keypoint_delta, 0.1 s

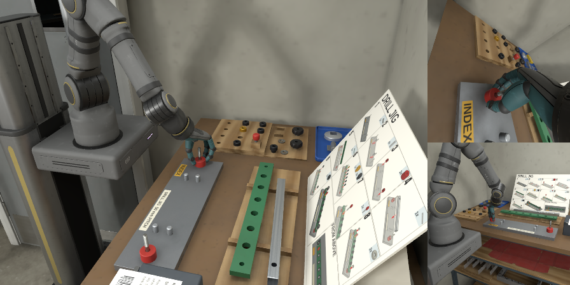R -56 494 814, 0 100 0, 84 0 54, 25, tips 12 18 104, 20 56 105, 5 56 105. Base. Camera 534, -2 48 88, 100 4 0

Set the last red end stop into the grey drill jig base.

R499504500515501507491500491t500511498i499495499m501495498 B500500500
